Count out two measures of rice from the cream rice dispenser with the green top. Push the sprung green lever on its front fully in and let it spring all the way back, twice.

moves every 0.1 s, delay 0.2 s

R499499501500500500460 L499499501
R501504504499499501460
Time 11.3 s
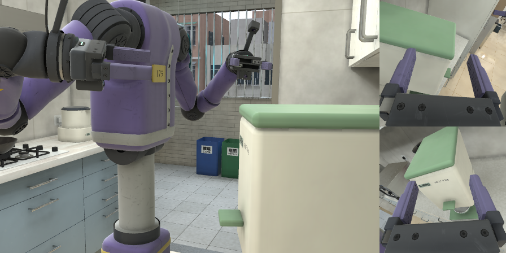C508 R487493377598507516513533407068e415515412 L538490459507507400401489493068e504522536

R504511508497499502460
R509521514495498505460 L499500502
R515531521493496508460
R518537526492495510500
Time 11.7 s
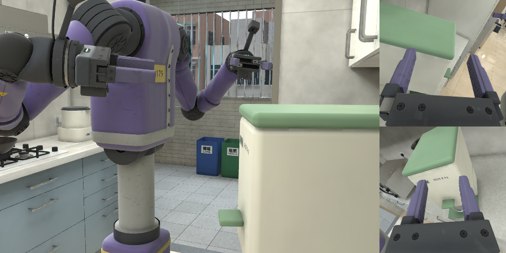C508 R490499380598512518513530406026e415516414 L539490459507507401401489492068e504522536

R518539528491495510500
R517539528491495510500
R517539528491495511500
R517539526491495512500
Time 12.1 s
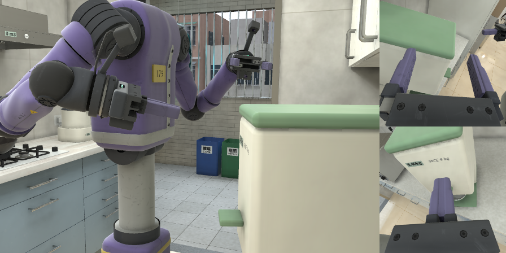C508 R499516391593528522517520404000e416517418 L539490460507507401401489492068e504522536

R517540525491495512500
R517541524490495511500e512510501
R517541522490496511500
R516539519491496511500
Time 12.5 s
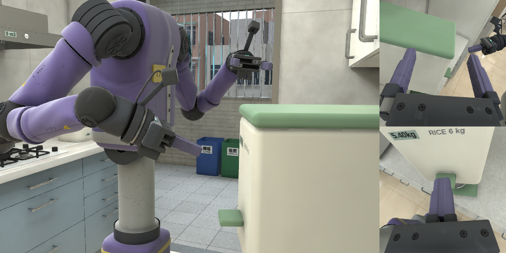C508 R508534402585546524522510403000e419520419 L539490460507507401401489492068e504522536

R514535515491497511500
R510527510493498509500
R506518505496498505500
R502509502498499503500
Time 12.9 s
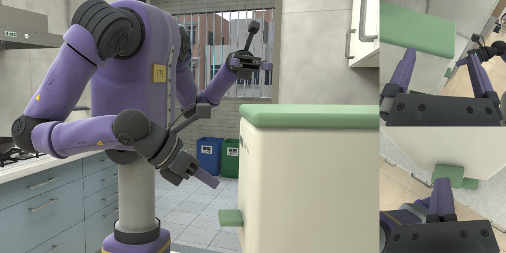C508 R515550409576562521525501403000e427526420 L539490460507507401401489492068e503522536

R499503501
hold
hold
hold
hold
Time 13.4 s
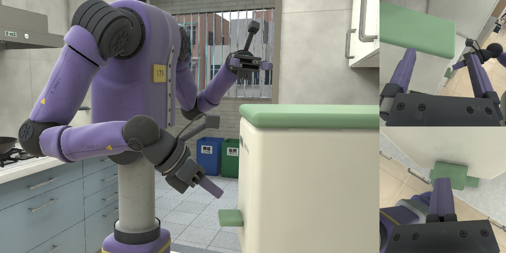C508 R516552409574564520526500403000e428527420 L539490460507507400401489492068e503522536

hold
R498499500
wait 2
R500501500
R507509500
R514517500
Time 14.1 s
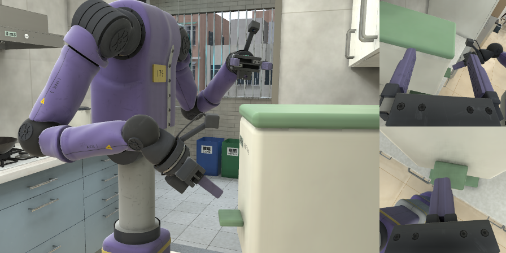C508 R515552409574564520526500403000e428527420 L539490460507507400401489493068e503522536

R511519500
R504519500
R499518500
R497518500 L497499500
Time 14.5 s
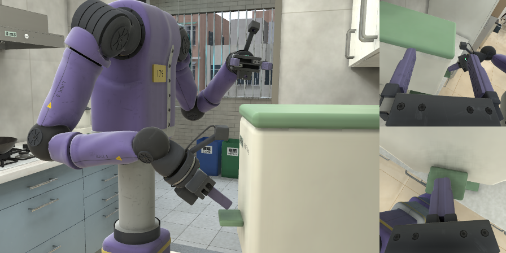C508 R520560409574564520526500403000e433529420 L539490460507507401401489492068e503522536

R498516500
R499513500
R499508500
hold
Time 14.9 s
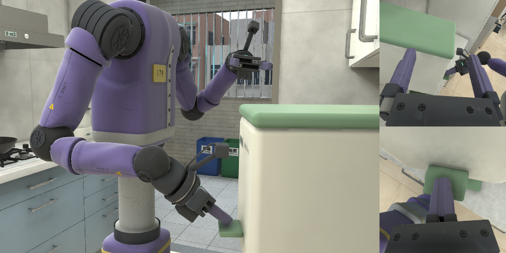C508 R520566409575563520526500403000e434529421 L538490460507507400401489492068e503522536

hold
hold
R499505499
R499498499
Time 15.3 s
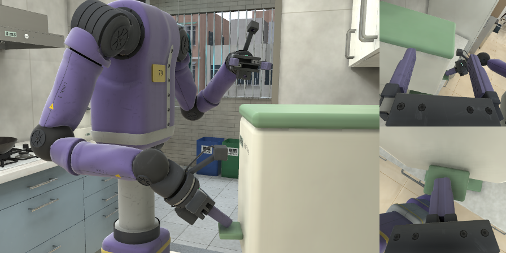C508 R520566410575563520526500403000e433529421 L538490460507507400401489493068e504522536

R500490499
R500482499
R498479500
R498483501
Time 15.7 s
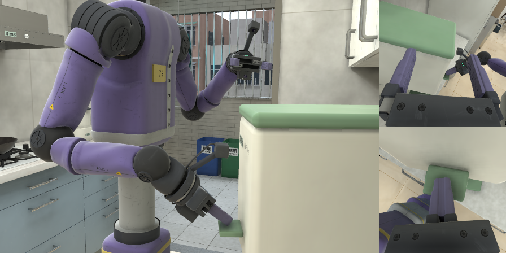C508 R520563409574564520526500403000e433529421 L539490460507507400401489493068e504522536

R499489501
R499495500
R499501499
R499508500
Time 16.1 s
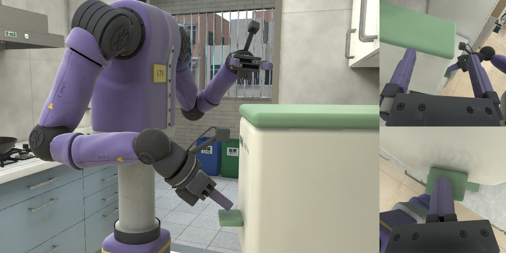C508 R520557409574564520526500403000e433529420 L539490460507507400401489492068e503522536

R499513500
R498515500
R498516500
R499516500
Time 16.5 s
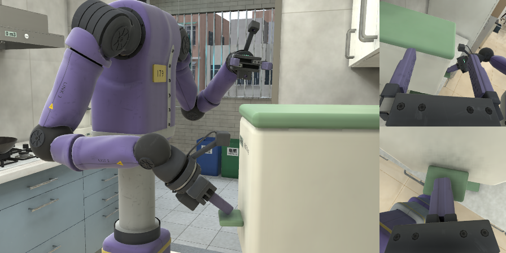C508 R520562409574564520526500403000e433529421 L539490460507507400401489492068e503522536

R499513500
R499507500
R498505500
hold
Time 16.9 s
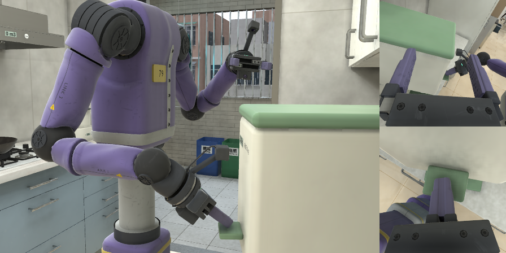C508 R520566409575563520526500403000e434529421 L538490460507507400401489493068e504522536

hold
R499497499
R499489499
R499481499
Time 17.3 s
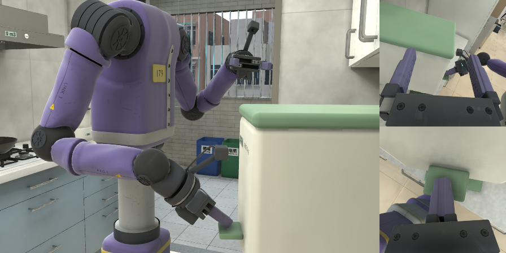C508 R520566410575563520526500403000e433529421 L538490460507507400401489493068e504522536

R497477500
R489475498
R480475495500500500540e482490492
R472477493500500499540
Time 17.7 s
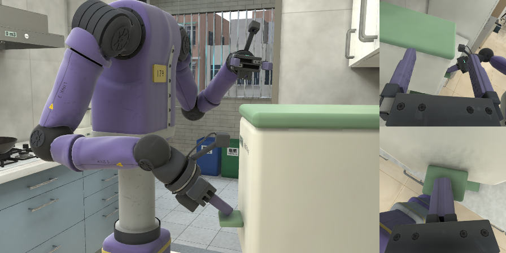C508 R520558409574564520526500403000e431528420 L539490460507507400401489493068e503522536

R467481491500500499540
R469487491500499500540
R475493493500499500540
R486496497500500500533
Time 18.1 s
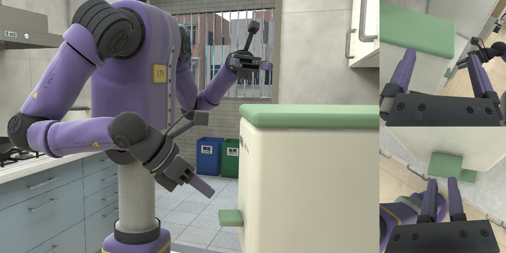C508 R507549406575564520526500403028e419520419 L538490460507507400401489493068e504522536

hold
R499499500
hold
hold
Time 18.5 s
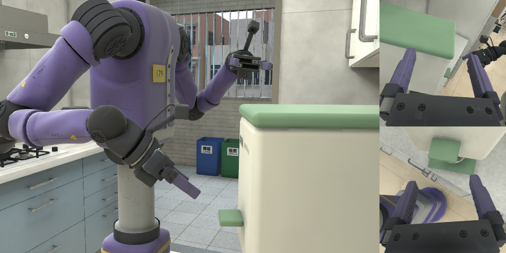C508 R502548404574564520526500404068e417518419 L539490460507507400401489493068e504522536

hold
hold
hold
hold
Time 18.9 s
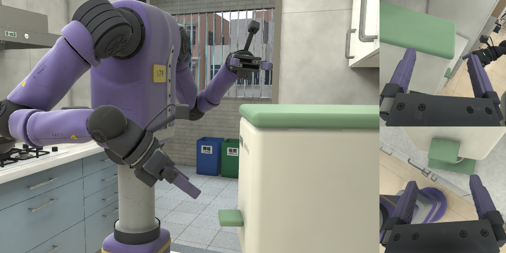C508 R502548404574564520526500404068e416518419 L538490460507507400401489492068e504522536

hold
hold
hold
hold
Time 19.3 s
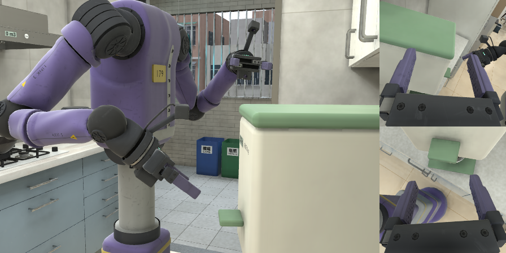C508 R502548404574564520526500404068e416518419 L539490460507507400401489493068e504522536

done
